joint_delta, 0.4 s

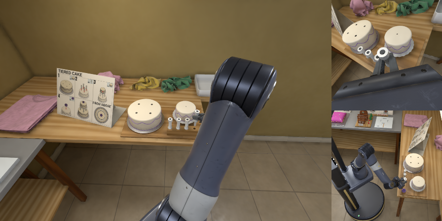R joints 77 33 102 -106 -56 -126, 334 -387 150, 83 -3 -56, -4 -100 0, 15. Torso joints 519. Base. Camera 4 98 693, 57 -48 -66, -64 -77 0

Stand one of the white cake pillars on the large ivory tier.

R421422486478529629493 B500500500
